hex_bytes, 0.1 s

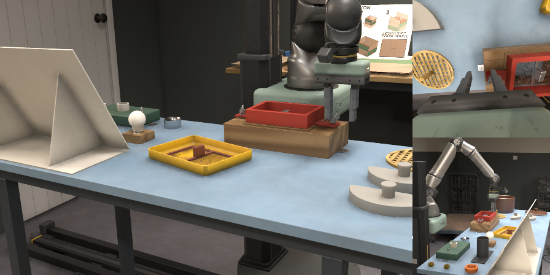R 289 293 1163, 0 100 0, -85 0 53, 43. Base. Camera 385, -1 28 96, 100 4 0

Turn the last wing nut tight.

7AF82F8018008008009A3800800800
